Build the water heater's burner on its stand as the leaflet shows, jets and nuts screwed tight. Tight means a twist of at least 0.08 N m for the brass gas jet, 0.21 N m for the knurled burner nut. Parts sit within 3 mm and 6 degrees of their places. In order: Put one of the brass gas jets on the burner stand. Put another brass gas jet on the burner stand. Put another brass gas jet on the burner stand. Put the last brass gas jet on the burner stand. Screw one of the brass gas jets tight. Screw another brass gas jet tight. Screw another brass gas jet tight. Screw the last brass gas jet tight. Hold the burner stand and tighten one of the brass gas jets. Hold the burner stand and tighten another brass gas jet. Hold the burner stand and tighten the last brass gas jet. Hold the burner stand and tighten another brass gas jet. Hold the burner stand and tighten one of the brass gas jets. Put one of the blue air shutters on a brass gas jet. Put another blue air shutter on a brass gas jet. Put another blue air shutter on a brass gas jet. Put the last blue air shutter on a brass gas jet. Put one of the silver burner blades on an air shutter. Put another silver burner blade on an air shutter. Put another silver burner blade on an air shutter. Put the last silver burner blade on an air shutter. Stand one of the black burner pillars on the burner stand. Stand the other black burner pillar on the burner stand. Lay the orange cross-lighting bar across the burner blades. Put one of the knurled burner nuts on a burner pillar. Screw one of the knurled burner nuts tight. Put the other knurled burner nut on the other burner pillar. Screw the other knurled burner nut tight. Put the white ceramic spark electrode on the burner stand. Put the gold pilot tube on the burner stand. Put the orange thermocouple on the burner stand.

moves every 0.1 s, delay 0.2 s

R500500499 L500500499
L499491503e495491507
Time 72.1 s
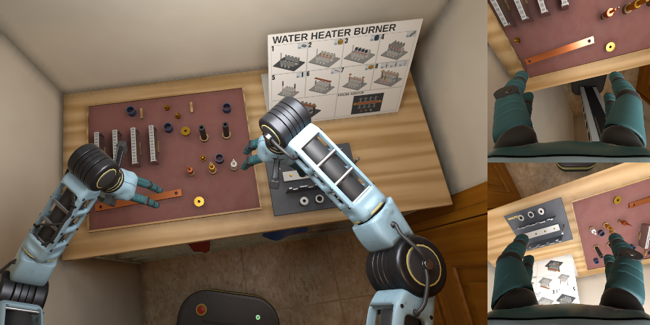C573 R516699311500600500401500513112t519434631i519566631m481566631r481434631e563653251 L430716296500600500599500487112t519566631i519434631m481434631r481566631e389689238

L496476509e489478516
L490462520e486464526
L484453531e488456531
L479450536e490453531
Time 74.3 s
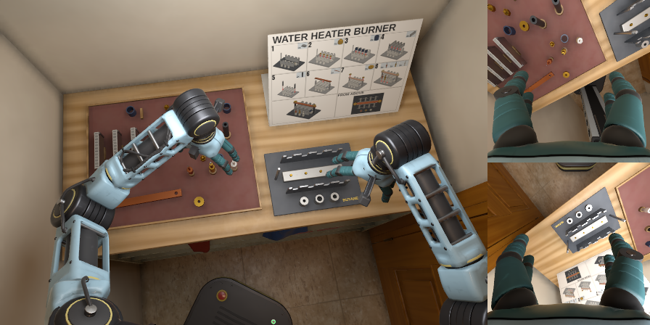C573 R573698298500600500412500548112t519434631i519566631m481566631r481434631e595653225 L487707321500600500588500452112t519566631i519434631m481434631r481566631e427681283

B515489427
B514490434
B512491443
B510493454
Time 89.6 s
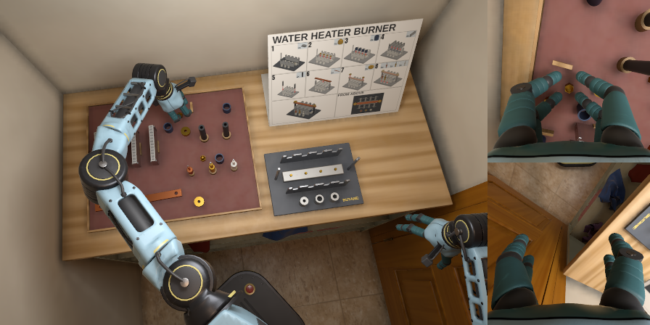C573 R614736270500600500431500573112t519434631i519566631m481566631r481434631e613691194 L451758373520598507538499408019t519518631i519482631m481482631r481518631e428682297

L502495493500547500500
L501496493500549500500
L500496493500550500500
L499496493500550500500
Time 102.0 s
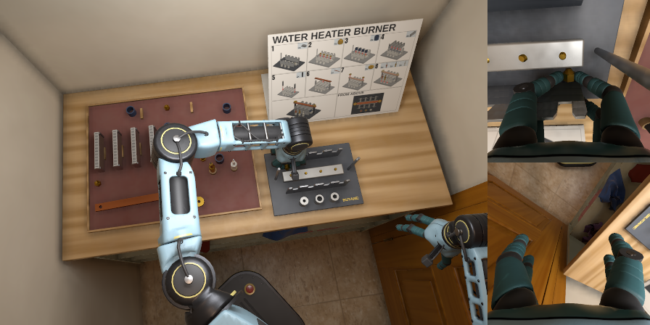C573 R614737270500600500432500573112t519434631i519566631m481566631r481434631e613691194 L531763333500600501400500492012t519514631i519486631m481489630r481510630e461685313

hold
hold
L500485499t500497499i500506498m500501500r500499500
L500467499i500505499
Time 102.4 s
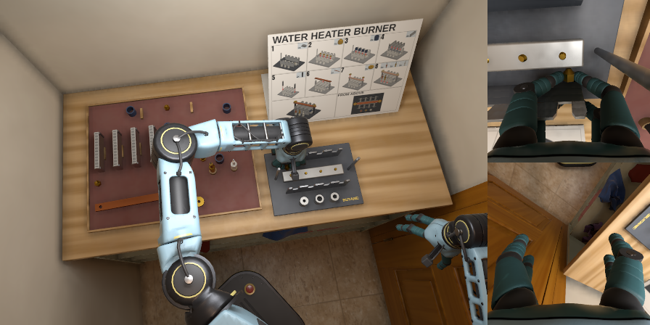C573 R614736270500600500431500573112t519434631i519566631m481566631r481434631e613691194 L531763333500600502400500492011t519514631i519486631m481493629r481507629e461685313

L499443498m500499500r500501500
L494429496t500498499i500504499
L479429489m500499500r500501500
L460441481i500503499m500499501r500501501
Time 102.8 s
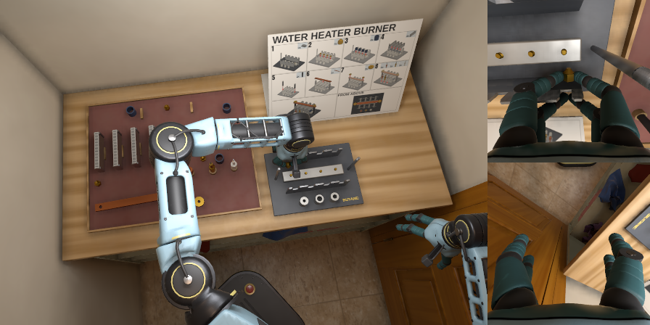C573 R615737270500600500432500573112t519434631i519566631m481566631r481434631e613691194 L531755333500600502400500492012t519514631i519486631m481492629r481507629e459683313

L442469472t500496499i500506498m500502500r500498500
L431497466i500508497m500504499r500497499
L427522464
L429538464t500496499i500507498m500502499e437505455
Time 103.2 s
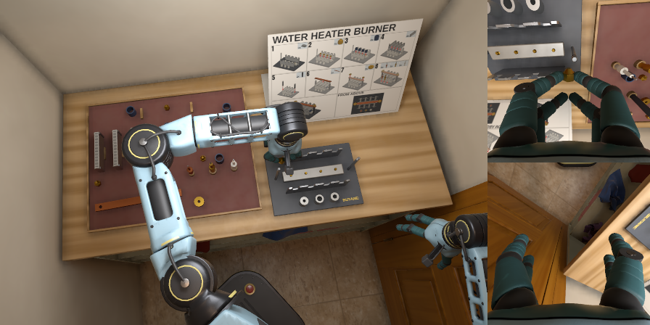C573 R615737270500600500431500573112t519434631i519566631m481566631r481434631e613691194 L522735328500600502400501492012t519514631i519486631m481492630r481508630e447679309

Re500501500 L438549469t500497499i500505498m500499500r500499500e448505457
L449555474i500504499r500501500e463503464
L465554481t500498499i500503499m500498500e479502478
L479548488m500498501r500502501
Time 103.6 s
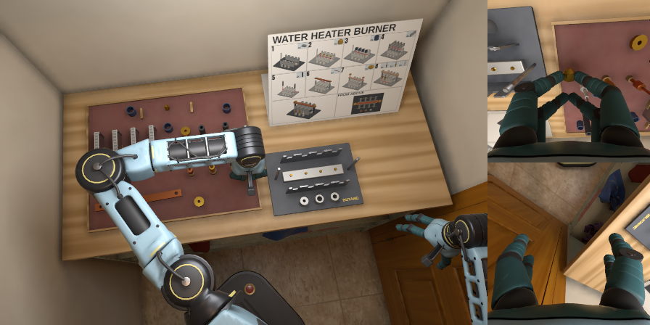C573 R614736270500600500431500573112t519434631i519566631m481566631r481434631e613692194 L497747316500600503400500492011t519514631i519486631m481492630r481507630e423680292

L490532493500500500500i500503499r500502501
Lt500497499i500505498m500501500r500499500
Lt500496499i500506498m500503499r500498499
hold
